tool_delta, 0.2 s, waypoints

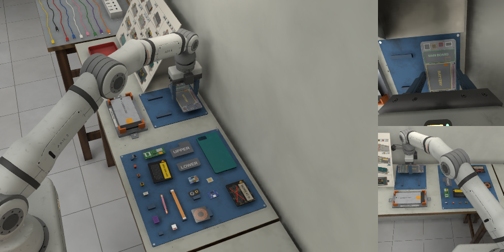R 2 931 1087, 0 100 0, 93 0 38, 75. Camera 965, 1 71 70, 100 -2 0

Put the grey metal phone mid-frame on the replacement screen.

R500461481500500500494
